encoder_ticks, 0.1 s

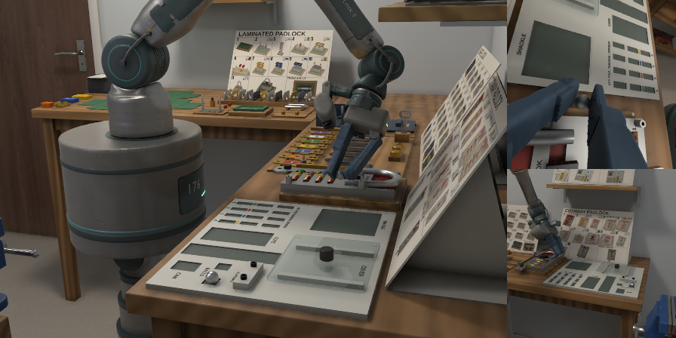R joints -4 43 101 -41 64 -51, 528 -114 77, -25 -60 -76, -97 19 18, 18. Torso joints 213. Base. Camera 748 -1232 423, -32 90 -29, 95 32 -3
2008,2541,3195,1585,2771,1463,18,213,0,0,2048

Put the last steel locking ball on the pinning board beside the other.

2086,2503,3242,1590,2693,1389,11,213,0,0,2048
